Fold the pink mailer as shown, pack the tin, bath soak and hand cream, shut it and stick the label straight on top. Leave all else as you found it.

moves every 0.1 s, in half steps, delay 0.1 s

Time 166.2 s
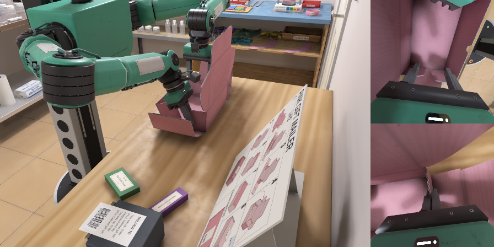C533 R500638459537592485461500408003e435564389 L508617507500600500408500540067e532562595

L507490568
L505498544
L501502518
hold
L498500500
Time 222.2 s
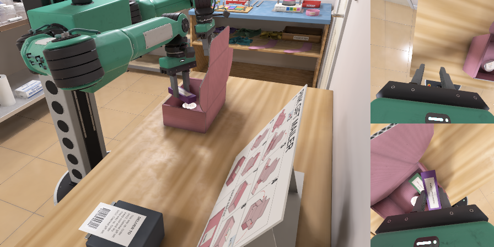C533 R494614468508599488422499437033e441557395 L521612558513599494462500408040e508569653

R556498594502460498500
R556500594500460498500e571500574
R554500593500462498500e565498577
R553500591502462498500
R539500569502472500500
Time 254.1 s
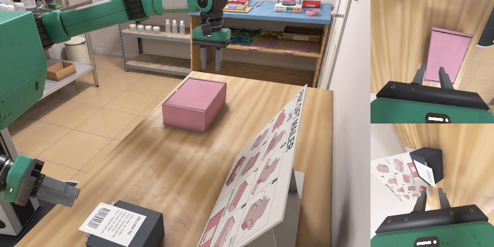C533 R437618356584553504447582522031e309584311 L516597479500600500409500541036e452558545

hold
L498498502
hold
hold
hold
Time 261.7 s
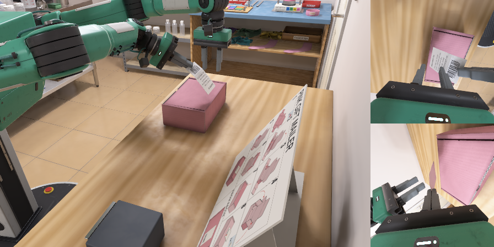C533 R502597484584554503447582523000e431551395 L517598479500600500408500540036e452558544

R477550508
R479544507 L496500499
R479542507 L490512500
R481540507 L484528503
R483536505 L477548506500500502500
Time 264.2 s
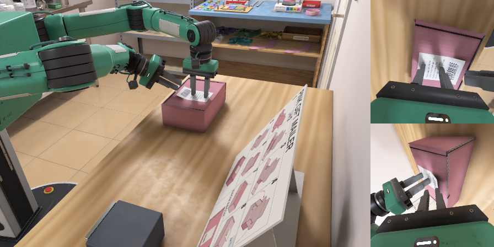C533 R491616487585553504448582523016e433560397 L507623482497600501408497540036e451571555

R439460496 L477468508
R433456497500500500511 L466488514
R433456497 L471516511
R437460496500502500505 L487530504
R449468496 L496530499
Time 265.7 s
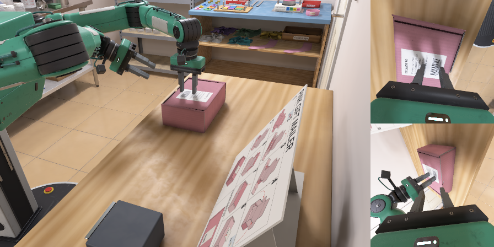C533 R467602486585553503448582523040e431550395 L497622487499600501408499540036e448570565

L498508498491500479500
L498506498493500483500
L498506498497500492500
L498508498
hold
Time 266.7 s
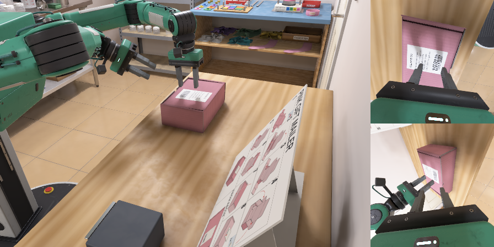C533 R468602486585553503448582523040e431550395 L498614489507600497409507540048e446568569

L532440584503500506500
L535448590503500506506
L535450590503500506500
L532450584503500506500
L521466557
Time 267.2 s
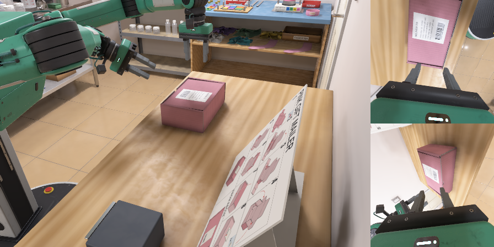C533 R468602486585553503448582523040e431549396 L506600511501600499409502540059e441562576

L508484525
L501496504
hold
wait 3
L497498496
L497498494
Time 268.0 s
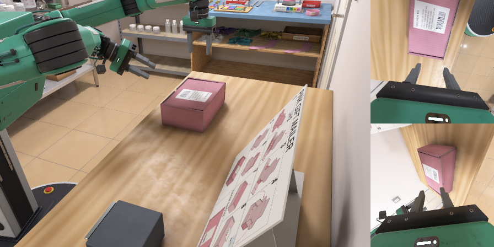C533 R468602486585553503448582523040e431549396 L509597517500600500409500540059e440561578

hold
hold
hold
hold
hold
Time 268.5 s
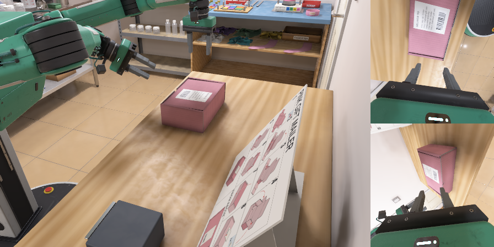C533 R468602486585553503448582523040e431549396 L509597517500600500408500540059e440561578

hold
hold
hold
L498496498
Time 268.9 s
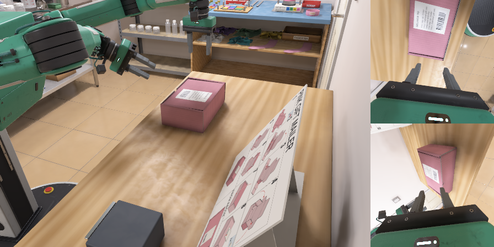C533 R468602486585553503448582523040e431549396 L509597517500600500409500540059e441561578

done
